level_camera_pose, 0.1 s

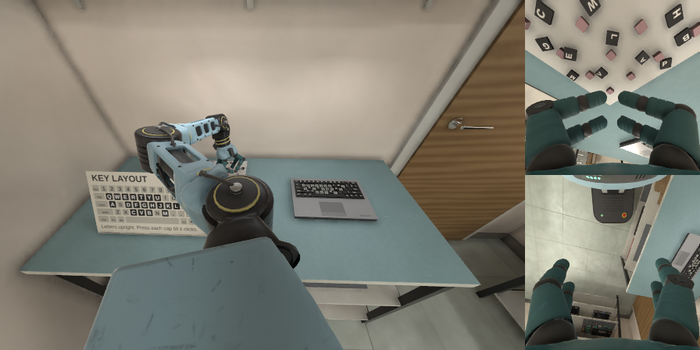R 230 141 -41, 0 100 0, -22 0 98, 112, tips 19 -66 131, 19 66 131, -19 66 131, -19 -66 131. L -131 520 586, 20 96 -19, 71 -1 71, 12, tips 19 14 109, 19 -14 109, -19 -14 109, -19 14 109. Base. Head 77 42. Camera 1377, 0 68 74, 100 0 0
R558535240500600500478500598112t500500500i500500500m500500500r500500500 L467630396520596481571499571012t500500500i500500500m500500500r500500500 B500500500 E500500

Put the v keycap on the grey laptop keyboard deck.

L464631393509596474595500531012
